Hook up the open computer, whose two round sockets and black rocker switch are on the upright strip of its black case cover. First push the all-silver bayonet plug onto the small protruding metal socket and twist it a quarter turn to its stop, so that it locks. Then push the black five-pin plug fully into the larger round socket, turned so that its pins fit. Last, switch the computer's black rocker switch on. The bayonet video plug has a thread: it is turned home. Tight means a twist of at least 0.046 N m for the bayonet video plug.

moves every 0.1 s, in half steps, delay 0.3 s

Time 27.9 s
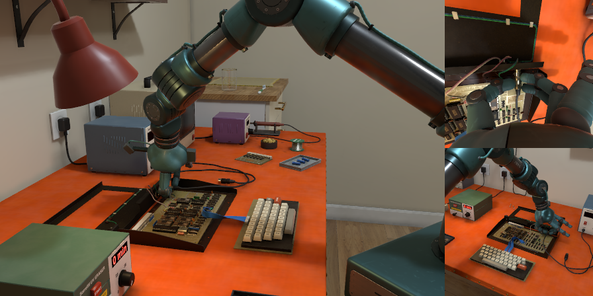C516 R464600514497594534511467594009t500484630i535602629m512510632r488512631l465599632

Ri500493505l500497502
Ri500493505m500481488r500483490
Ri500493504
Ri500493504l500501499
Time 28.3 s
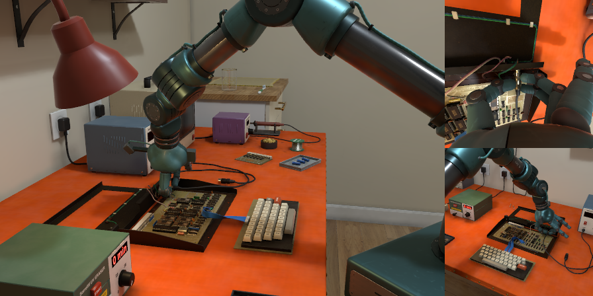C516 R464601514497594534511467594007t500485629i535596635m512510631r488510630l465592638

Ri500493504
R500502500491502502500i500493504
R500502500483506504500
R498502501475508505500
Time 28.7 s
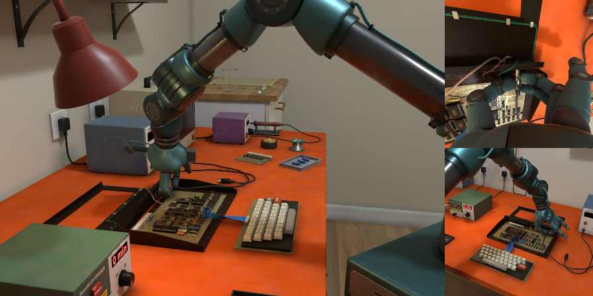C516 R464600514497594533511467594007t500485629i535587641m512510632r488510630l465587642

R498502501473506505500
R498502501474506506500
R500502500478506505500
R500502500484504503500
